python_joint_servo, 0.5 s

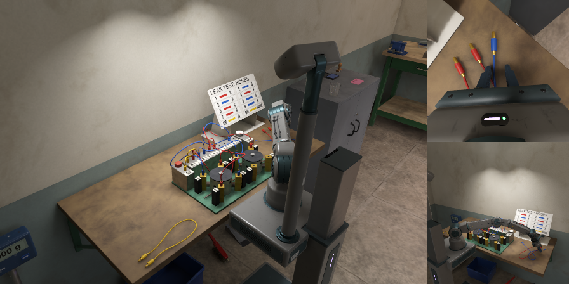R joints 44 77 -27 41 40 43 153, 556 -629 20, 30 -29 -91, -68 -73 1, 31. Torso joints 583. Base. Camera -557 998 1094, 62 -59 -52, -68 -73 1
arm.servo_j([0.768, 1.347, -0.464, 0.720, 0.700, 0.745, 2.674])
arm.gripper.move(0.031)
torso.move(0.583)
base.move(0.000, 0.000, 0.000)

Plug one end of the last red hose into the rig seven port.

arm.servo_j([0.770, 1.217, -0.375, 0.878, 0.736, 0.672, 2.499])
arm.gripper.move(0.036)
